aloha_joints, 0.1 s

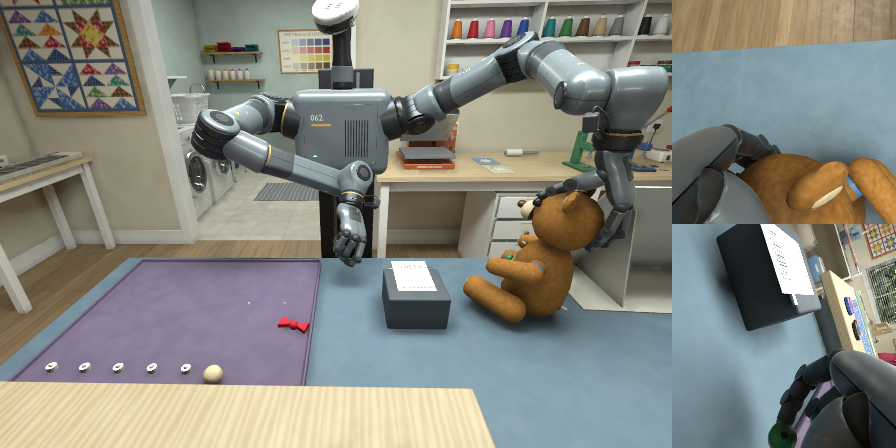R joints 85 30 -105 128 32 -97 94, 414 28 51, 22 -43 -88, 92 40 3, 8, tips 17 29 108, 25 61 109, 6 45 63, -14 43 57. L joints -47 130 37 87 121 -76 56, 502 465 218, -39 -42 -82, -55 -61 57, 96, tips 17 13 121, 29 -105 123, 6 -107 124, -17 -97 121. Torso joints 627. Base. Camera 1102 101 469, -90 -11 -42, -11 99 -2
[-0.820, 2.264, 0.645, 1.523, 2.114, -1.318, 0.969, 1.00, 0.017, 0.013, 0.121, 0.029, -0.105, 0.123, 0.006, -0.107, 0.124, -0.017, -0.097, 0.121, 1.490, 0.516, -1.841, 2.243, 0.559, -1.698, 1.634, 0.08, 0.017, 0.029, 0.108, 0.025, 0.061, 0.109, 0.006, 0.045, 0.063, -0.014, 0.043, 0.057, 0.627, 0.000, 0.000, 0.000]

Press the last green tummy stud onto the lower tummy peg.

[-0.824, 2.267, 0.646, 1.519, 2.116, -1.316, 0.966, 0.92, 0.018, -0.032, 0.122, 0.025, -0.065, 0.125, 0.006, -0.081, 0.124, -0.016, -0.090, 0.121, 1.507, 0.548, -1.906, 2.238, 0.551, -1.780, 1.596, 0.00, 0.018, 0.034, 0.106, 0.024, 0.055, 0.106, 0.006, 0.045, 0.064, -0.013, 0.043, 0.057, 0.627, 0.000, 0.000, 0.000]
